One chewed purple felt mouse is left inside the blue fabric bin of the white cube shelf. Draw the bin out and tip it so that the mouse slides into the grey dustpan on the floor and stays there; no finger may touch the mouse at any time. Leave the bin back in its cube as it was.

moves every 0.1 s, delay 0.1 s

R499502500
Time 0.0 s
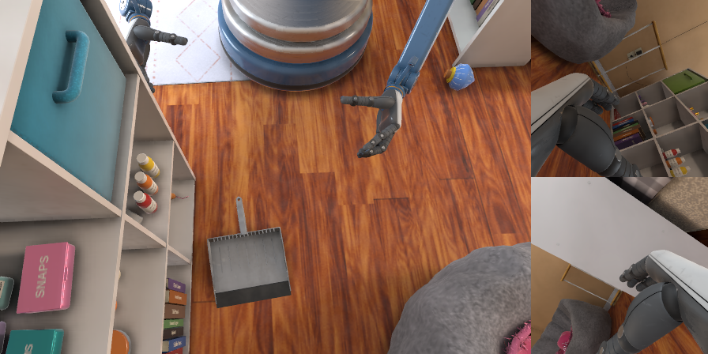C568 R430704422581491442442507419136t521485675i530648677m506649678r482650673l460647646e414668579 L569727383407482468469490595137t521515675i530352677m506351678r482350673l460353646e642657498

R499502501 L495494498498501499500t500497501i500503501m500504500r500504500l500503501
L487484495494501497500t500493501i500507501m500507500r500507500l500505503
L479473491491502496500t500490501i500510501m500510500r500510500l500507504
L474466488489502495500t500489500i500510500m500511500r500510500l500506503
L471462484487502495500t500490500i500509500m500511500r500511500l500506503
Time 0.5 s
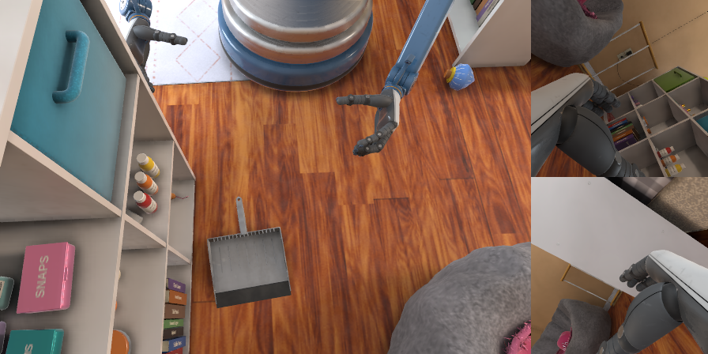C568 R429704423581491442442507419136t521485675i530648677m506649678r482650673l460647646e413668580 L564719380406483472471500596125t522506677i530361678m506360678r482359673l460359649e642657498

R500502499 L470460482487503495500t500490500i500510500m500511500r500511500l500506503
L470459481487503495500t500490500i500510500m500510500r500511500l500506503
L471459481486503495500t500489500i500511500m500511500r500510500l501507503
L470459482486503495500t500489500i500511500m500511500r500510500l501508503
R499502499 L471458481487503494500t500489500i500511500m500511500r500511500l500509502e497505482
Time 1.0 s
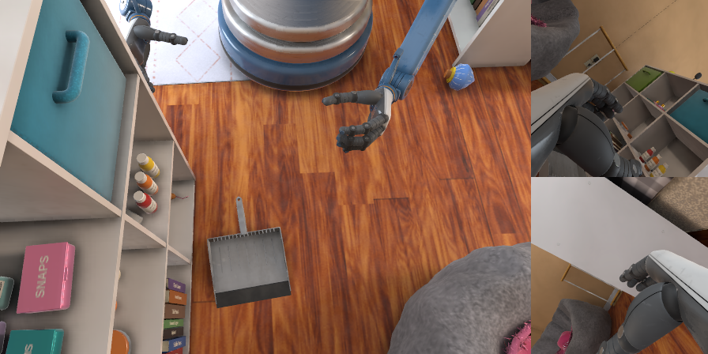C568 R430704423581491442442507419136t521485675i530648677m506649678r482650673l460647646e413668580 L548697372403486480477526594092t521490677i530377678m506377678r482376673l461369654e641658493

L471458482487503494500t500490500i500511500m500511500r500511500l500510501e497505481
L471458482486502495500t500490500i500510500m500511500r500511500l500510500e498504478
L471458483486502495500t500490500i500510500m500511500r500511500l500510499e499504474
L470457482487503495500t500491500i500511500m500511500r500511500l500510500e498503472
L471458483487503495500t500491500i500511500m500511500r500511500l500510500
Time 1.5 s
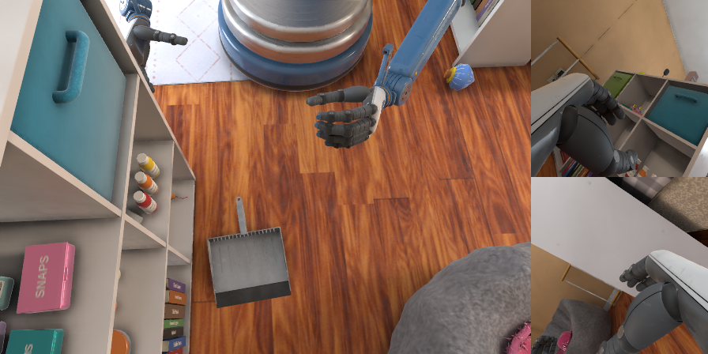C568 R430704423581491442442507419136t521485675i530648677m506649678r482650673l460647646e413668580 L533676363401492488485550585059t521474677i530394678m506395678r482394673l461387655e641660482

L471457482487503495500t500491500i500506500m500505500r500505500l500510500
L471458483487503494500t500496500i500502500m500501500r500505500l500510500
L470458483486502494500t500492498i500507498m500503499
L470458483486502495500t500501500i500503500m500502500r500501500l499500500
L470458482487502495500t500498500i500501500m500502500r500501500l500501500
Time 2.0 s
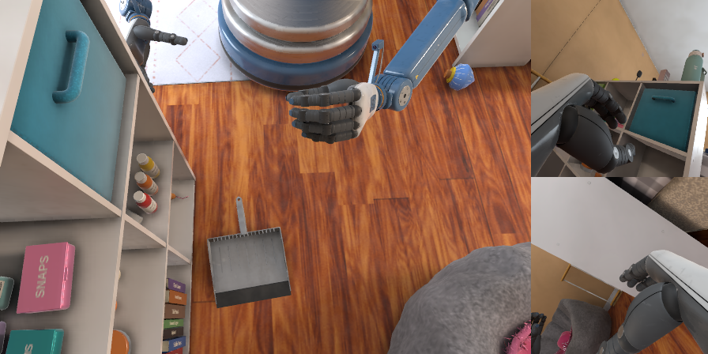C568 R430704423581491442442507419136t521485675i530648677m506649678r482650673l460647646e414668580 L517653355400500494496570571037t522463676i530406677m506404678r482404673l461400655e640660465

L470457483487503494500t500494500i500502500m500501500
L470458483486503494500t501481496i500509498m500505499l500502500
L469458484486502494500t500500501i500499500m500501500
L469459484486502494500e491489456
L469458484486502494500t499510502
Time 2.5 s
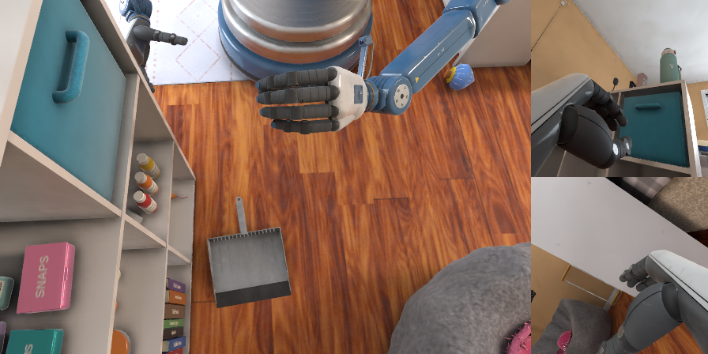C568 R430704423581491442442507419136t521485675i530648677m506649678r482650673l460647646e414668580 L502631346400509498506585552026t522455675i530409677m506407677r482404673l461401655e638656441

L468459483486502494500m500499500
L468459484486502494500m500499500
L467460485486502494500
L467460485486502494500
L467461485486502494500
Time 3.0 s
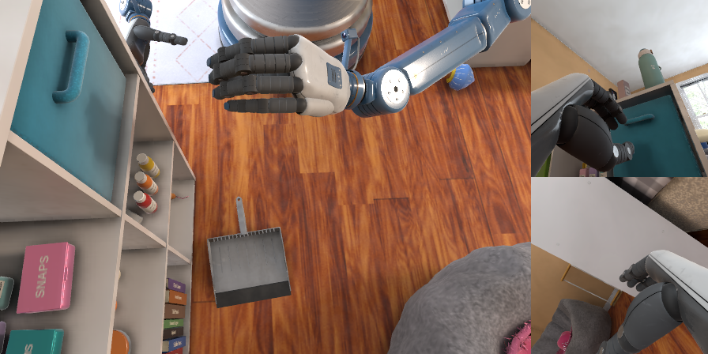C568 R430704423581491442442507419136t521485675i530648677m506649678r482650673l460647646e414668580 L485610339402518500518594528036t521462676i530405678m506405678r482404673l461401655e632645416

L468463486486501495500
L470467488487501495500
L474472490489501496500
L478477491491500496500
L485486494494500498500
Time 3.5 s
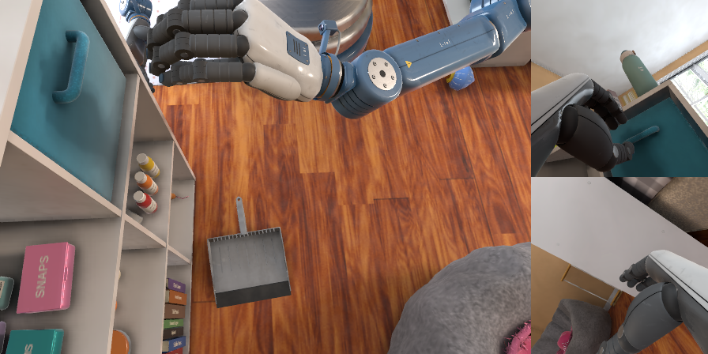C568 R430704423581491442442507419136t521485675i530648677m506649678r482650673l460647646e414668580 L470593332404527499526596505036t521462676i530405678m506405678r482404673l461401655e623630394

hold
L498502499499499500500
hold
hold
L486502500
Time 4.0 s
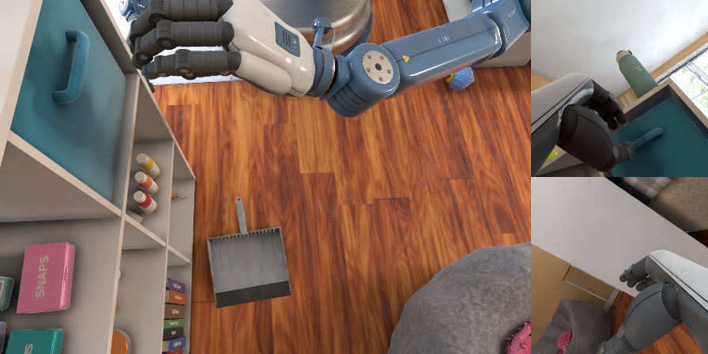C568 R430704423581491442442507419136t521485675i530648677m506649678r482650673l460647646e413668580 L468590331404528497528596500036t521462676i530405678m506405678r482404673l461401655e621627390

L467504500e475511492
L456506500e466513489
L456506500e466511490
L464506499e472509494
L471507499
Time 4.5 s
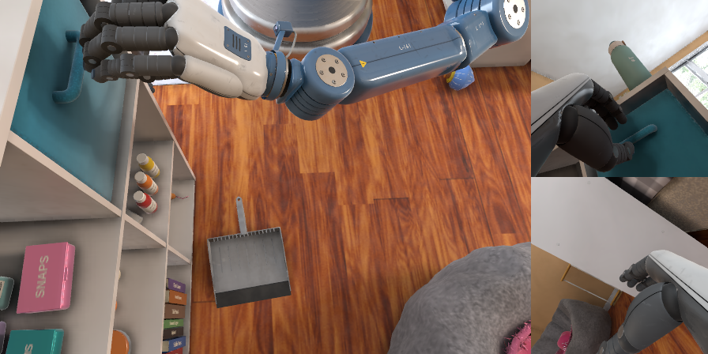C568 R430704423581491442442507419136t521485675i530648677m506649678r482650673l460647646e413668580 L451592332404528497528596500036t521462676i530405678m506405678r482404673l461401655e608630385

L477508499t500497500i500503500m500503500r500504500l500504500
L482506500t500493500i500507500m500507500r500507500l500507500
L488505500t500490500i500510500m500510500r500510500l500510500
L494503500t500490500i500511500m500511500r500505500
Lt500498500i500501500m500501500r500505500l500505500
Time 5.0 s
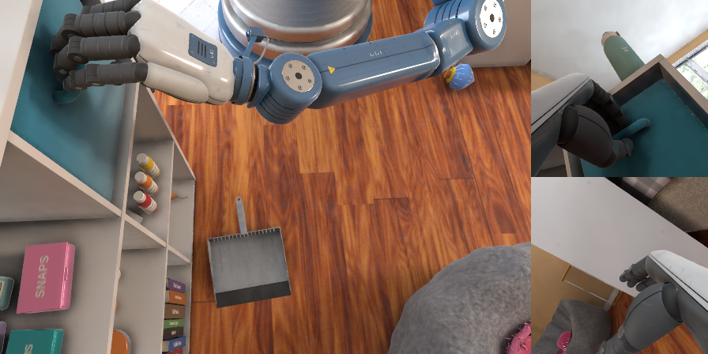C568 R429704423581491442442507419136t521485675i530648677m506649678r482650673l460647646e413668580 L442594331404528497528596500020t521454676i530413678m506413678r482413673l461410655e599632383

Lt501494498i500503499m500501499r500504500l500504500
Lt501491497i500504498m500501499r500506500l500505500
Lm500503500
Lm500503500r500502499l500503500
Lr500502499
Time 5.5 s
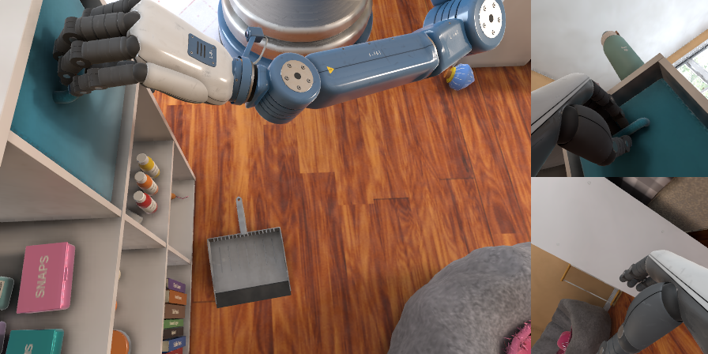C568 R429704423581491442442507419136t521485675i530648677m506649678r482650673l460647646e413668580 L442595331404528497528596500012t521450676i530417677m506416678r482418673l461417655e598633383

L506501500m500501499
L516501501r500501500
L529500501t501492498
L537500502
L541500502r500502499
L541501502
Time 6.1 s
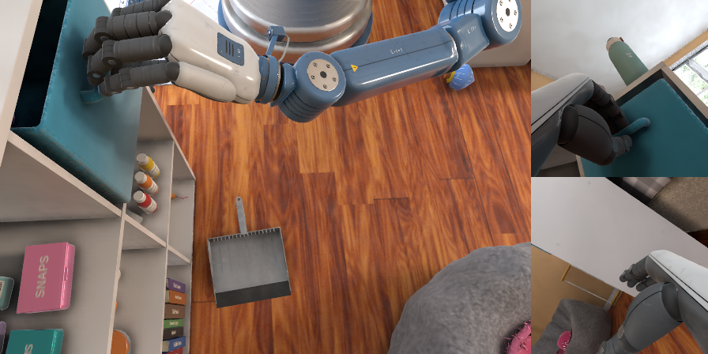C568 R430704423581491442442507419136t521485675i530648677m506649678r482650673l460647646e413668580 L453595331404528496528596501012t522450676i530417677m506416677r482418673l461417655e608632387

L536501502
L528501502
L516501501
L506501500
L500501500
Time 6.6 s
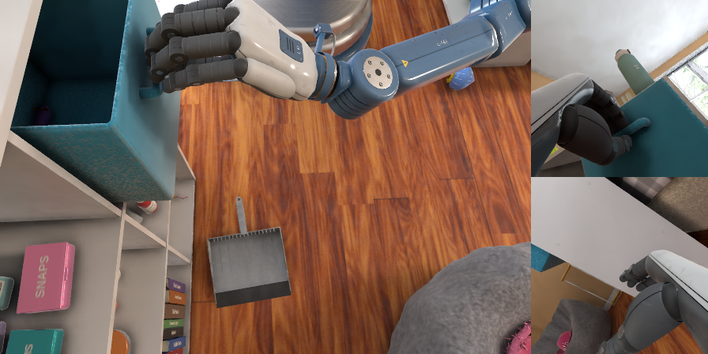C568 R430704423581491442442507419136t521485675i530648677m506649678r482650673l460647646e413668580 L470594332404527496527596501012t522450676i530417677m506416677r482418673l461417655e622629392

hold
hold
hold
Lt500493498
L497502500
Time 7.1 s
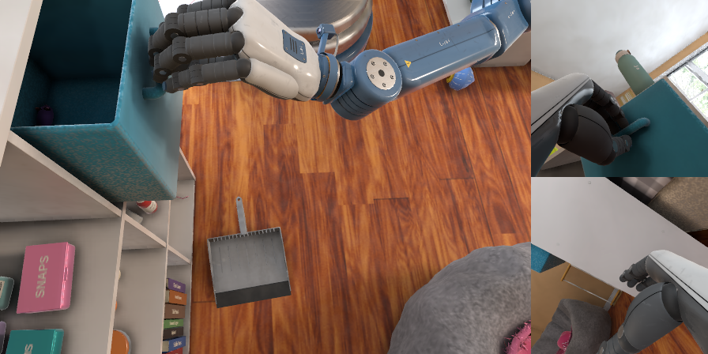C568 R430704423581491442442507419136t521485675i530648677m506649678r482650673l460647646e413668580 L470594332404528497528596500012t522450676i530417677m506416677r482418673l461417655e622629392

L497503500
hold
hold
hold
Lt500494499i500502500
